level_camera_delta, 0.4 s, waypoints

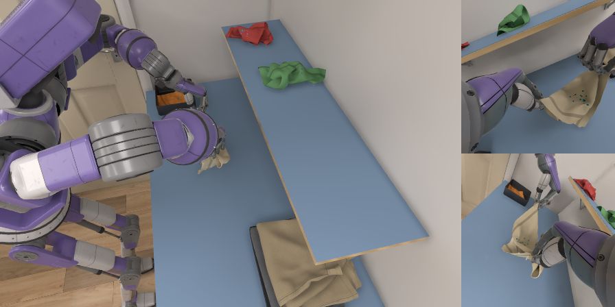R -75 720 613, 5 100 0, 5 0 100, 0, tips 16 41 124, 22 54 121, 4 58 126, -13 71 122. L -133 713 788, 7 96 -26, -97 1 -23, 0, tips 15 -41 126, 23 -51 126, 4 -50 126, -13 -47 122. Base. Camera 1700, -2 76 65, 100 3 0

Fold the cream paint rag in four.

R496533507500502500500t505517493i498486492m500500500r500500500 L505451495517525502500t502479493i497511495m500507497r500500500 B500500500
